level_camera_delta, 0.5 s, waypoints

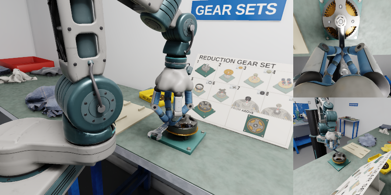R 84 257 502, 1 100 0, 14 -1 -99, 16, tips 0 -17 155, 16 0 155, 0 18 156, -16 0 155. Base. Camera 371, 1 36 93, 100 -4 0

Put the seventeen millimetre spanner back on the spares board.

R487500511501520501485t500516491i475500483m500472482r526500483 B500500500
